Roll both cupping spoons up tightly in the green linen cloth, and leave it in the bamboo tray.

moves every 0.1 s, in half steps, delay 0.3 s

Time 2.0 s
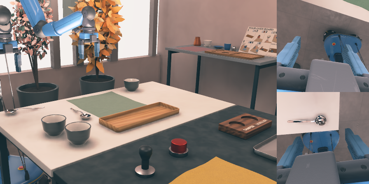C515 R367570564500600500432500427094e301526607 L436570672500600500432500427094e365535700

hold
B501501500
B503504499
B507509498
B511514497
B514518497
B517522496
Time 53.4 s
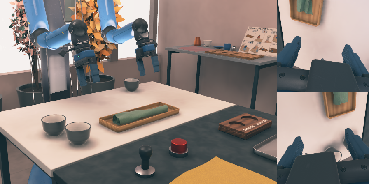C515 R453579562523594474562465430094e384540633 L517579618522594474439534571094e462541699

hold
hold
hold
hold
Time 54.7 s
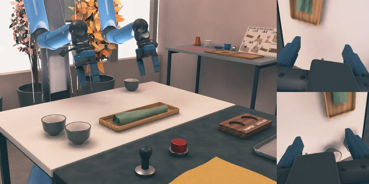C515 R453579562523594474562465430094e384540632 L517579618523594474438534571094e462540699

done
